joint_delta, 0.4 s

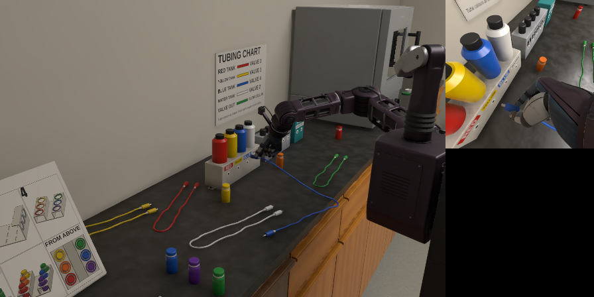R joints 104 27 -106 89 76 -70 152, 611 -43 108, 33 56 -76, 33 -82 -47, 4, tips 13 27 104, 13 48 106, 5 38 55, -8 35 49, -18 35 44. Torso joints 705. Base. Camera -356 965 653, 71 -62 -35, -66 -75 1

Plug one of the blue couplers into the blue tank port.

R499497500494501500498496t501506498i501494498m500500500r500499500l500500500 B500500499
